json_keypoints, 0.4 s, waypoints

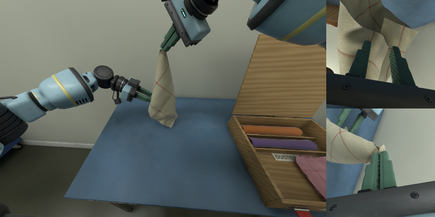R 584 31 369, 45 53 -72, 49 53 70, 2. L 602 94 155, 1 -90 -44, 100 1 0, 30. Base. Head 5 42. Camera 207 7 449, 74 6 -67, 9 -100 0
{"right": {"points": [530.3, -33.1, 454.4, 578.9, 25.3, 361.0, 589.4, 36.8, 376.1]}, "left": {"points": [600.3, 201.6, 208.1, 626.8, 94.3, 155.0, 576.7, 93.6, 155.0]}, "base": [0.0, 0.0, 0.000], "head": [0.086, 0.732]}

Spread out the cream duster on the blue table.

{"right": {"points": [530.1, -33.0, 454.8, 579.1, 25.9, 361.9, 588.8, 36.4, 375.9]}, "left": {"points": [600.6, 198.5, 206.8, 612.0, 91.0, 153.8, 591.9, 90.8, 153.8]}, "head": [0.084, 0.732]}
